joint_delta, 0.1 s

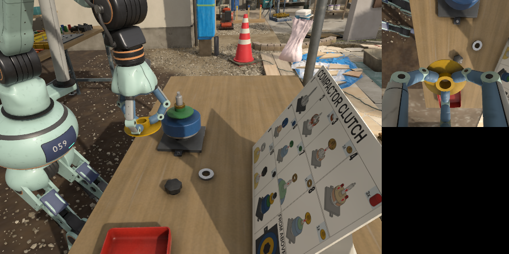R joints 11 23 84 2 63 1, 515 -100 183, 0 0 -100, 98 -22 0, 28, tips 0 -22 132, 18 11 132, -19 11 132. Torso joints 216. Base. Camera 838 -500 480, -38 76 -52, 91 41 -6

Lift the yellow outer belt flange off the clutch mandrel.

R541538490508474520485t500507496i491494494m509494494
